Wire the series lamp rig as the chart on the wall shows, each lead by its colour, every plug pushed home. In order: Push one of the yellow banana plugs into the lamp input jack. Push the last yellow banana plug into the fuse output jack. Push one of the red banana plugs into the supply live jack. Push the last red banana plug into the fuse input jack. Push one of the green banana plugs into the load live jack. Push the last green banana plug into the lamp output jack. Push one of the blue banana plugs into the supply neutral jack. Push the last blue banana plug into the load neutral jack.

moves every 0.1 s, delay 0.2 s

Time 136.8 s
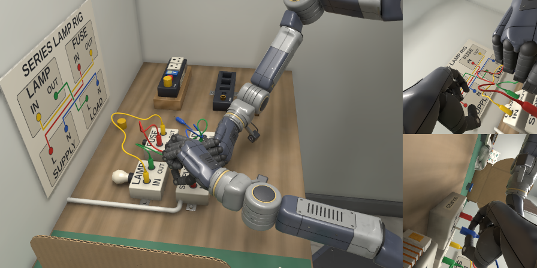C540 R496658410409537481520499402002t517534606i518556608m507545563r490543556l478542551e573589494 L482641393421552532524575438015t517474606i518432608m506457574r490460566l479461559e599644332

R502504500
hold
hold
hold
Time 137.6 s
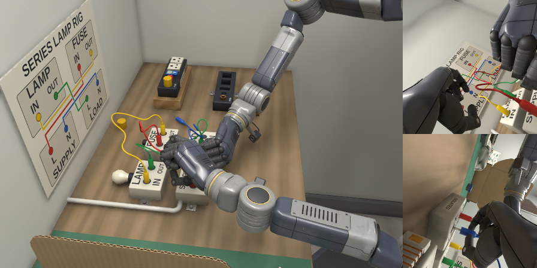C540 R496658410409538481520499402002t517534606i518556608m507545563r490543556l478542551e573589494 L480643394425555537520572434015t517474606i518432608m506457574r490460566l479461559e596643330

L488511507492520495500
L489509507493516497500
L494505505496509498500
hold
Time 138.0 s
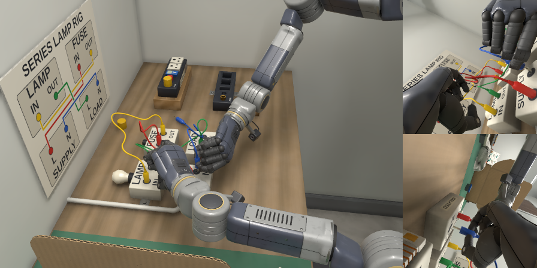C540 R496657410409537480521499402002t518534606i518556608m507545563r490543556l478542551e573588495 L475650398443566549504562422015t517474606i518432608m506457574r490460566l479461559e576634325

hold
hold
R500500500
R499500501
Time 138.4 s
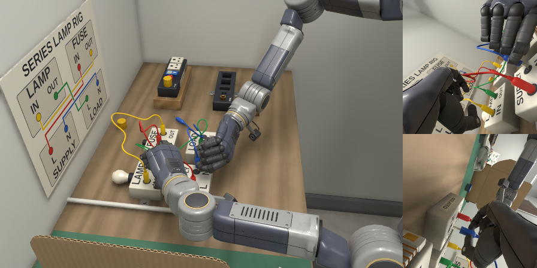C540 R496657410409537480521499402002t518534606i519556608m507545563r490543556l478542551e573588495 L474650399446568551501561420015t517474606i518432608m506457574r490460566l479461559e571630325

R498499502
R499500502
R500501501
R501501500
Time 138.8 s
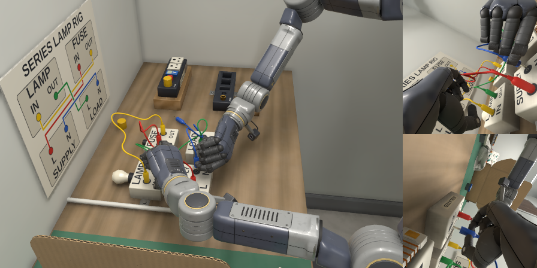C540 R496657410409537480521499402002t518534606i519556608m507545563r490543556l478542551e572588494 L474651399446568551501561420015t517474606i518432608m506457574r490460566l479461559e571631325

R501502499
R501502499
R501502499
R501502500
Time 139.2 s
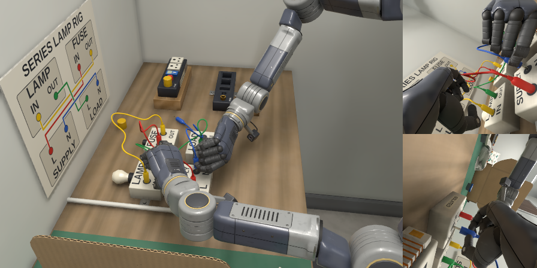C540 R495658410409537480521499402002t518534606i519556608m507545563r490543556l478542551e572588494 L474651399446568551501561420015t517474606i518432608m506457574r490460566l479461559e571631325

R502502500
hold
hold
R501501501
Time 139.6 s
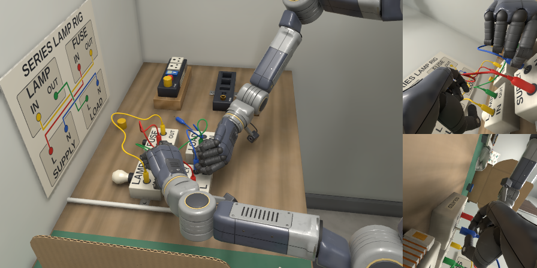C540 R496659410409537480521499402002t517534606i519556608m507545563r490543556l478542551e572589494 L474651399446568551501561420015t517474606i518432608m506457574r490460566l479461559e571631325

hold
hold
Rt502512494i503488493
R501503500t503520488i504481486m500500501r500500501
R501506500t504526482i506476480
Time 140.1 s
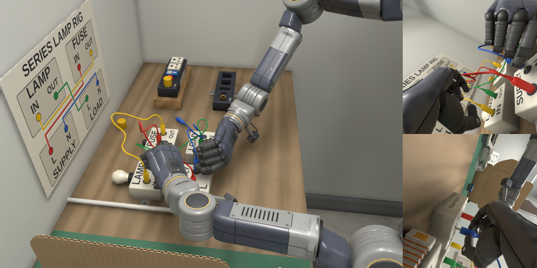C540 R496659410409537480521499402002t517534606i518556608m507545563r490543556l478542551e572589494 L474651399446568551501561420015t517474606i518432608m506457574r490460566l479461559e571631325

R502508500
R502509500t505527481i507474479r500501500
R502509500m500500499r500501499
R502511500
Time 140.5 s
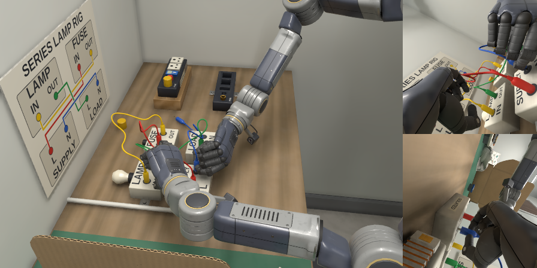C540 R496661410409537480521499402001t517535606i518557608m507545564r490543557l478542551e572590493 L474650399446567551501561420015t517474606i518432608m506457574r490460566l479461559e571631325

R502512501 L500500500
R502513501
R502514500
R503512500
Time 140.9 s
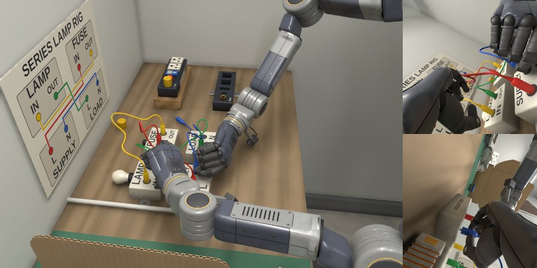C540 R495662410409536480521499402001t515535606i518557608m507545563r490543556l478542551e571591492 L474650399446567551501561420015t517474606i518432608m506457574r490460566l479461559e570630325

R503513500
R503514500
R503515500
R503515500
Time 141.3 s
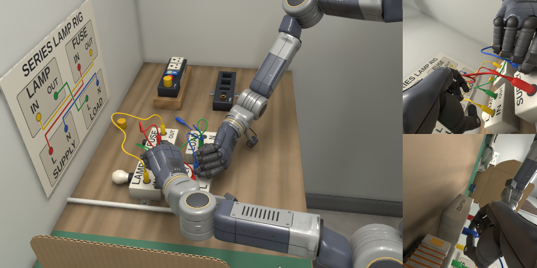C540 R495663411409536480521498402000t514536605i518557608m507545563r490543556l478542551e571591491 L474650399446567551501561420015t517474606i518432608m506457574r490460566l479461559e570630325

hold
hold
R504508500501500499500t504514492i503485491 L508493495
R504503500500501500500t501500500i500499500 L517484491500499500500e517505487
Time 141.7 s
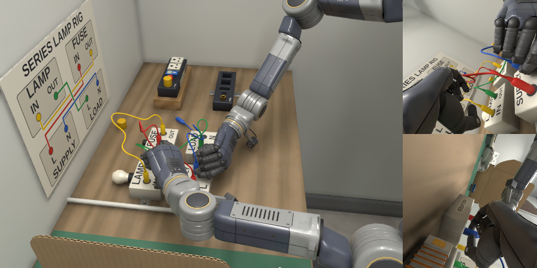C540 R495663411409536480521498402000t513536605i518557608m507545563r490543556l478542551e571592491 L474650399446567551501561420015t517474606i518432608m506457574r490460566l479461559e570630325

R504502500t500498500i500501500 L527476486501498501500e527509483
R504502500t500497500i499502500 L536471483501497501500
Rt500496500i500503499 L545470480501496500500
R502498500t501492500i499509499m500499503r500499502l500499501 L550471478502495500500
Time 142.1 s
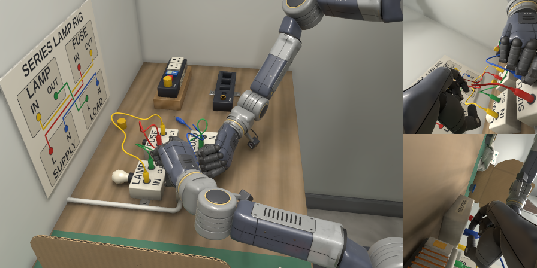C540 R496664411409537481520497402003t513534606i518559609m507545563r490543556l478542551e572592492 L482643394444567550502561421015t517474606i518432608m506457574r490460566l479461559e577633320

R508494501t502491502i499509499m500499507r500500504l500500503 L553475476502495501500
R515489504t503495500m500499509r500499504l501498505 L553481476502495501500
R524486510501502500500t503499500r500497504l500499503 L549488478501496500500
R530486515501504499500m500500505r500497504l501497504 L541494482500497500500
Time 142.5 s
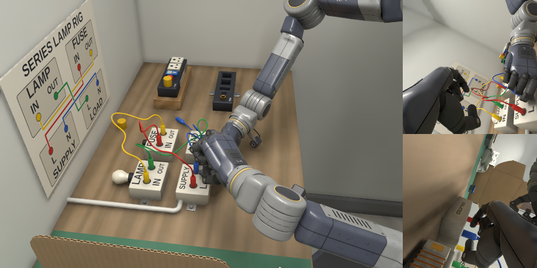C540 R499662411409536481520498402016t514525607i517568608m507544569r490543559l478541554e575592495 L506630383439564547509564423015t517474606i518432608m506457574r490460566l479461559e606643327

R526490514502505498500r500499504 L527499489
R517495511503505498500t501500500i500499500r500500504l501499503 L513501494500500499500
R514499508502505497500r500500502e546539507 L507502496
R514499507502504497500r500500502e564561493 L506501496
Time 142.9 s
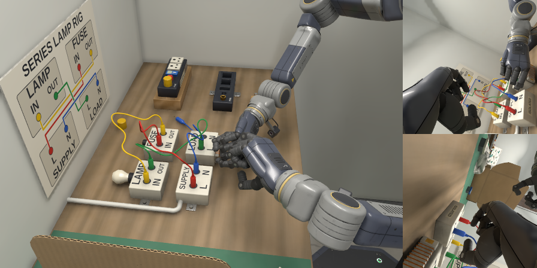C540 R509657417408538487514500401015t516526606i517569608m507543574r490540564l479538558e587596504 L518628378437564545511564424015t517474606i518432608m506457574r490460566l479461559e617645343

R514496509502504497500l500501501e567563480 L507500497
R514495510503505498500e552546476 L508500497
R514496512504505496500e536526481 L506500497
R523491516505500490500 L503500498
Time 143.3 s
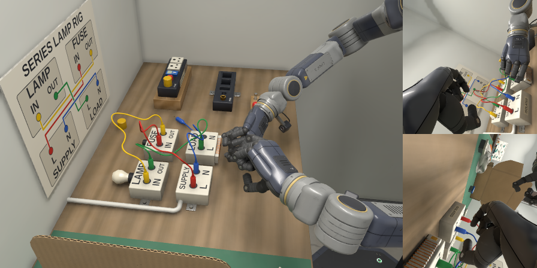C540 R515656421410542494507502400015t517526606i517568608m507544574r490540566l479539559e612618502 L520629376438564545511564424015t517474606i518432608m506457574r490460566l479461559e618645346

R536484520506494482500
R539482520506488478500
R534483517505484477500
R528484513504480478500e476460523
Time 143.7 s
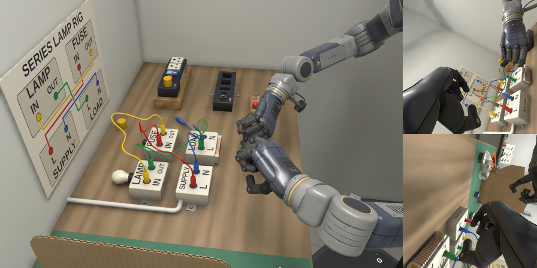C540 R527652429419559496511508401015t517526606i517568608m507544574r490540566l479539560e624620502 L521629376438564545511564424015t517474606i518432608m506457574r490460566l479461559e619644348

R525485510504479478500e472468513 L501500499
R524484509504479479500e471472508
R524484509504479480500
R522485508503485485500
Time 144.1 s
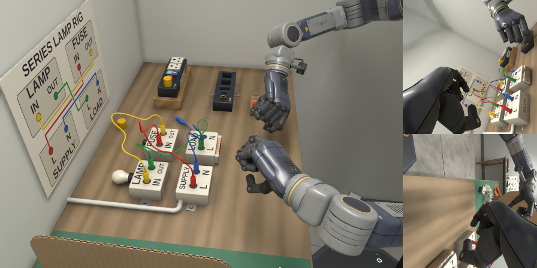C540 R540647434446582481541506409015t517526606i517568608m507544574r490540566l479539560e616603513 L521629376438564545511564424015t517474606i518432608m506457574r490460566l479461559e619645348

R519488506501492492500
R512493503
R505497500500499499500
hold
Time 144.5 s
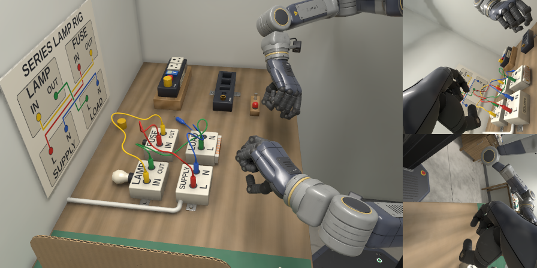C540 R549642438465590475558500419015t517526606i517568608m507544574r490540566l479539560e610595515 L521629376438564545511564424015t517474606i518432608m506457574r490460566l479461559e619645348

hold
hold
hold
B503500500
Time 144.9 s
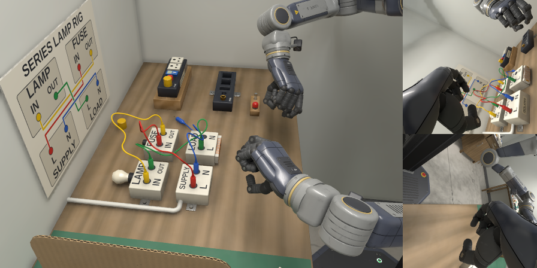C540 R550641438466591475558500419015t517526606i517568608m507544574r490540566l479539560e610594515 L521629376438564545511564424015t517474606i518432608m506457574r490460566l479461559e619645348

B514500499
B527500498
B538500498
B540500498
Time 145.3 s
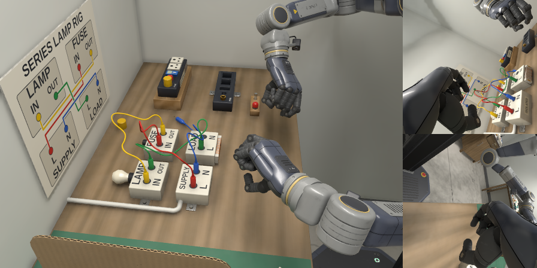C540 R548641438465590475558500419015t517526606i517568608m507544574r490540566l479539560e608594516 L519628376437564545511564424015t517474606i518432608m506457574r490460566l479461559e617645349

B534500498
B520500499
hold
hold
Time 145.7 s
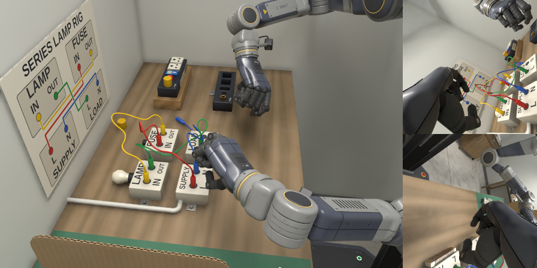C540 R529642441466591475558499418015t517526606i517568608m507544574r490540566l479539560e593594518 L500630380439565545511564424015t517474606i518432608m506457574r490460566l479461559e601645351

hold
hold
hold
hold
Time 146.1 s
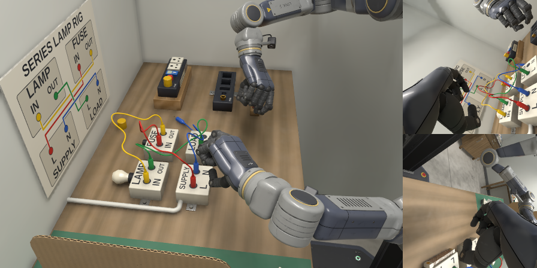C540 R532641441465590475558500418015t517526606i517568608m507544574r490540566l479539560e592594518 L503628379438564545510564424015t517474606i518432608m506457574r490460566l479461559e600645352

hold
hold
hold
hold
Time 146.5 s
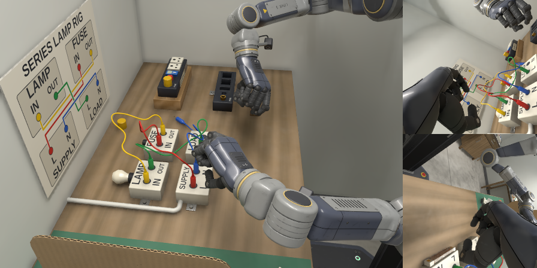C540 R531641441466591475558500418015t517526606i517568608m507544574r490540566l479539560e591594518 L502629380438564545510564424015t517474606i518432608m506457574r490460566l479461559e599645352

R498498508500499499500
R497496519502496498500
R496494529505488495500
R494493534507481492500
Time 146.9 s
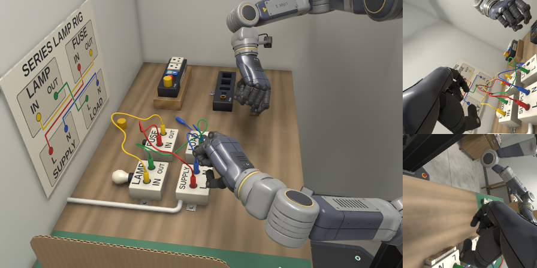C540 R530641444467591475559499419015t517526606i517568608m507544574r490540566l479539560e591594518 L502629379438564545511564424015t517474606i518432608m506457574r490460566l479461559e599645351

R492493532510477491500
R491495528512475491500
R490497526513474492500
R489498525514474493500e458468480
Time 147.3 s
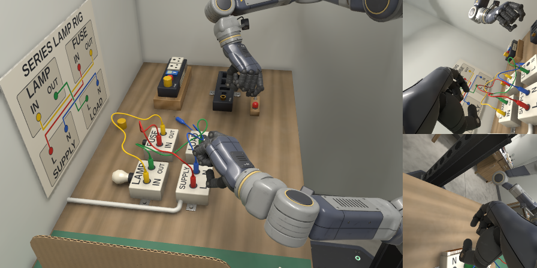C540 R528639458484596479580500439015t517526606i517568608m507544574r490540566l479539560e581585518 L502629380438564545511564424015t517474606i518432608m506457574r490460566l479461559e599645351

R486502522515474494500e456459474
R482505519515474496500e456459466
R479508515515474498500e459468461
R477511511515474499500e464484460
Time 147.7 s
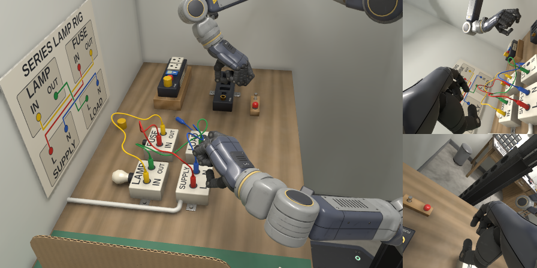C540 R523639469499600496597500474015t517526606i517568608m507544574r490540566l479539560e563572509 L502629380438564545510564424015t517474606i518432608m506457574r490460566l479461559e599645351

R477513507515474501500
R478515504515474502500
R478517502515474503500
R479518500515474505500
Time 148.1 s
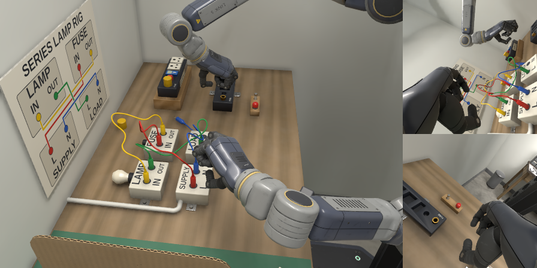C540 R512644475498598517599500514015t517526606i517568608m507544574r490540566l479539560e548563493 L502629379438564545511564424015t517474606i518432608m506457574r490460566l479461559e599645352

R480519499514474507500e488509478
R480522497513475508500e490513480
R477527493510478507500
R476531489507483506500
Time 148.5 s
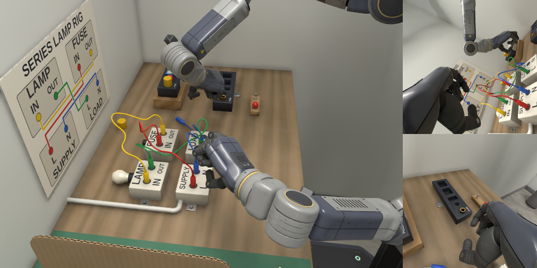C540 R502653476480592534586500550015t517526606i517568608m507544574r490540566l479539560e541566482 L502629379438564545511564424015t517474606i518432608m506457574r490460566l479461559e599644352

R479527489504491504500e493528477
R485520491502497502500e498528485
R494510496
R500503499
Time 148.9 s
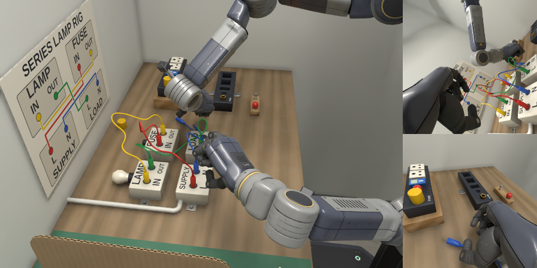C540 R491664472467587537574500567015t517526606i517568608m507544574r490540566l479539560e537575471 L502629379438564545511564424015t517474606i518432608m506457574r490460566l479461559e599645351

hold
hold
R496505504
R491511508
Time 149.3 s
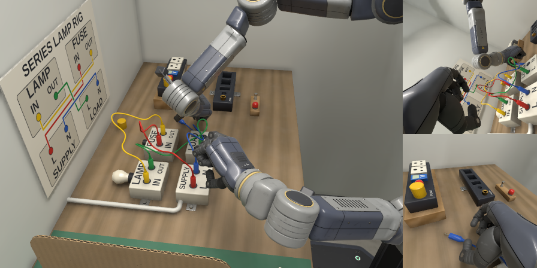C540 R490666471466586537574500567015t517526606i517568608m507544574r490540566l479539560e537579469 L502629379438564545511564424015t517474606i518432608m506457574r490460566l479461559e599644352

R490517509499500500500
R492519508
R495517506
R498513503e503516495
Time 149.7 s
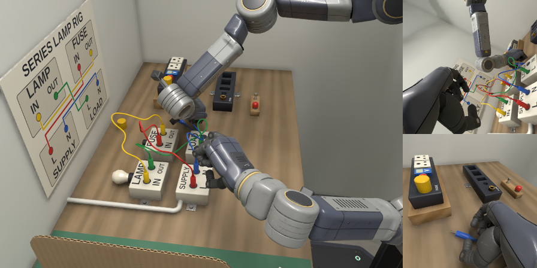C540 R486673475467587537574500567015t517526606i517568608m507544574r490540566l479539560e537585466 L502629379438564545511564424015t517474606i518432608m506457574r490460566l479461559e599645352

R500507501
hold
hold
hold
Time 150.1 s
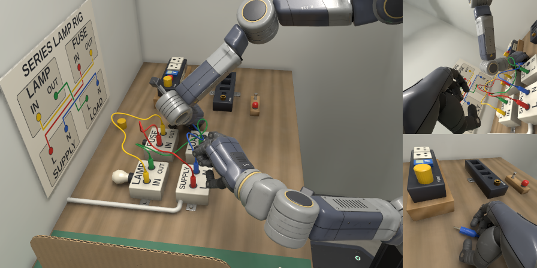C540 R485677476467587537574500567015t517526606i517568608m507544574r490540566l479539560e538590465 L502629379438564545511564424015t517474606i518432608m506457574r490460566l479461559e599645352

hold
hold
R500499500
hold
R501499500
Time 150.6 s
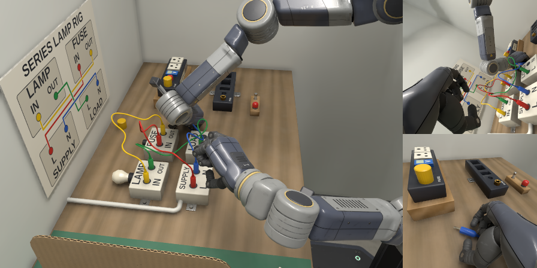C540 R485677476466587537574500567015t517526606i517568608m507544574r490540566l479539560e538589465 L502629379438564545510564424015t517474606i518432608m506457574r490460566l479461559e599645352

hold
hold
Rt501504500i501496500
R502500500i501495500
R502501500t500504500
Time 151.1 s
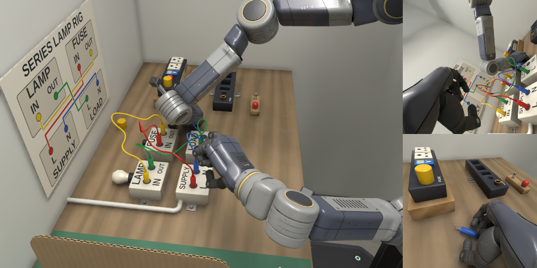C540 R485677476466587537574500567015t517526606i517568608m507544574r490540566l479539560e538589465 L502629379438564545510564424015t517474606i518432608m506457574r490460566l479461559e599645352

R502501500t500503500i500495500
Ri500495500
Rt500502500i500495500
R501499500t500502500i501495500
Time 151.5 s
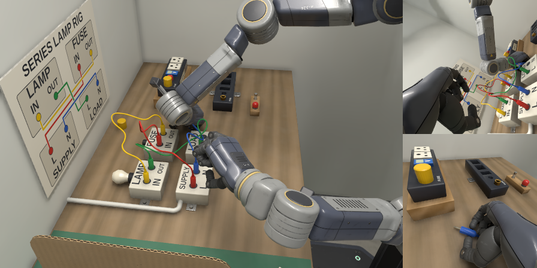C540 R485677476466587537574500567007t517531606i518562608m507544574r490540566l479539560e538590465 L502629379438564545510564424015t517474606i518432608m506457574r490460566l479461559e599645352

Rt500503500i501495500
Rt500502499i500497498
Rt501509495i502492494m500500498r500500498l500500498
R501499500t502515492i503486490m500500497r500500497
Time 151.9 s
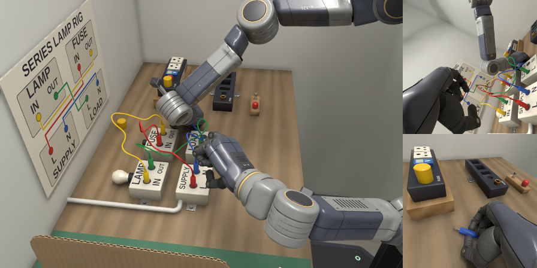C540 R485677476466587537574500567003t517532607i519557609m507544574r490540566l479539560e538590465 L502629379438564545510564424015t517474606i518432608m506457574r490460566l479461559e599645352

Rt502518490i503483489m500500497l501500497
Ri503482489m500500497r500500497
Rt502516491i503484490m500500497r500500497l501501497
Rt501511494i502488493m500500497
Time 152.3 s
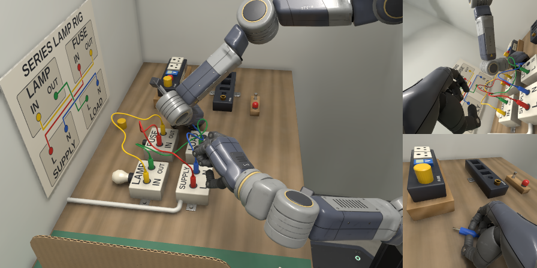C540 R485677476466587537574500567001t518534606i519557608m507544571r490540564l479539558e538590465 L502629379438564545511564424015t517474606i518432608m506457574r490460566l479461559e599645352

Rt501508496i502491495m500500497r500500497l500500498
Ri502491495m500500497r500500497l500500498
R501495500m500500497l500500498 L501496504e501500494
R502487500m500500497r500501497l500501498 L501487512501499500500e501500492
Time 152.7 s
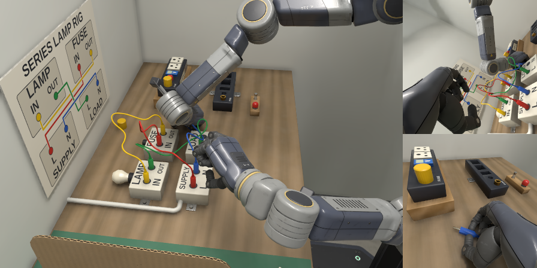C540 R485677476466587537574500567001t518534606i519557608m507544568r490540561l479540555e538590465 L502629379438564545510564424015t517474606i518432608m506457574r490460566l479461559e599645352

R503476504499502499500 L501480524502496501500e503500497
R506467511497506497500 L501476536503492503500e509499506
R508465517493511495500t501509495i501490494m500501499r499501499l500501499 L502482547505489504500
R509471521489518493500t501510495i501489493 L502497555506487505500
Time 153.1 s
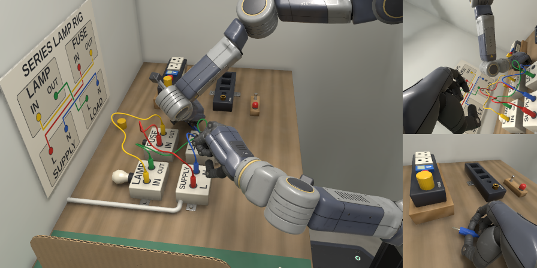C540 R486672476467587537575500566001t518534606i519557608m507544564r490541557l479541552e537585468 L501624385437563545512565425015t517474606i518432608m506457574r490460566l479461559e600645350

R509477521486522492500t501512494i502487492r499501499 L502513555505488506500
R510480517484523492500t502513493r500502499 L501526546504489506500
R510481512484523493500i503486492 L501530533503491504500
R511480507484523494500i503486491 L502526522502495502500
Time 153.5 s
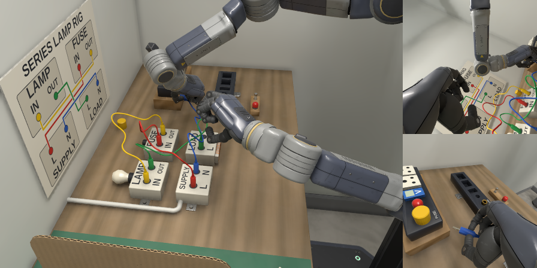C540 R490659484484594529589501546002t517534606i518557608m507545563r490542556l478542551e539579476 L501622407426556538520571433015t517474606i518432608m506457574r490460566l479461559e612641359

R512480500484523496500 L502517513e501500496
R511481492483523498500
R510484486483523500500 L501501500
R510488483483523501500t501515492i503485490
